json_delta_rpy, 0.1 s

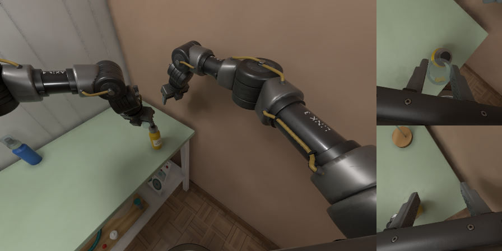R 747 -2 229, 43 20 -88, 42 -91 0, 70. L 625 114 212, 41 -12 -90, -28 -96 0, 38. Base. Camera 130 -10 700, 68 -8 -73, -12 -99 0

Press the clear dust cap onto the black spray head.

{"right": {"position": {"x": 0.3, "y": -0.5, "z": 0.4}}, "left": {"grip": 0.01}}
